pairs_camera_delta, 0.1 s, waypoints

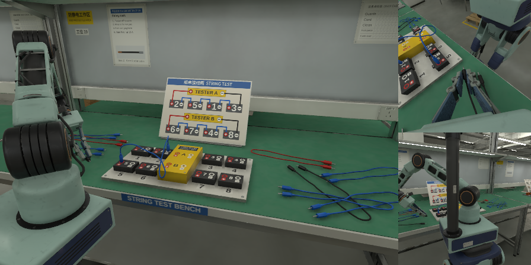R -434 82 979, 55 80 -24, -69 28 -67, 12. Base. Camera 1357, -1 -93 -37

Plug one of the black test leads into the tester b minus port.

position x=+29 y=-79 z=-40 rotation rx=+6.6 ry=-2.2 rz=+6.8 grip=-5 | base forward=+1 left=+1 turn_left=+0.0
